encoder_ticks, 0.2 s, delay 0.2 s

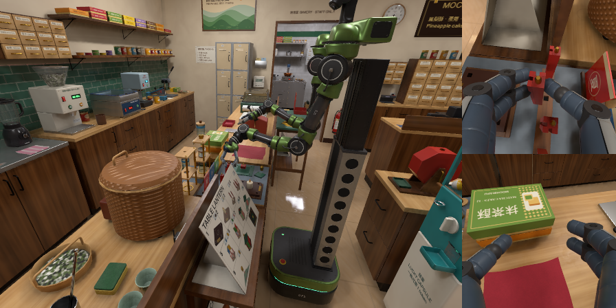R joints 24 -8 118 48 -72 52, 572 -337 1138, 82 -24 -53, -20 -97 14, 65, tips 0 -42 145, 12 41 146, -12 41 146. L joints -23 9 86 124 76 11, 541 221 1040, -7 76 -65, 100 5 -4, 12, tips 0 12 145, 12 -17 147, -12 -16 147. Torso joints 818. Base. Camera 298 1261 1611, 20 -88 -42, -97 -22 1
2322,1959,3392,2595,1226,2640,65,0,-42,145,12,41,146,-12,41,146,1782,2147,3032,3462,2907,2177,12,0,12,145,12,-17,147,-12,-16,147,818,0,0,2048

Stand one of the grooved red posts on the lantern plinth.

2321,1961,3390,2594,1227,2641,66,0,-42,145,12,41,146,-12,41,146,1663,2079,3117,3444,3028,2230,0,0,-10,133,12,3,138,-12,3,138,818,0,0,2048
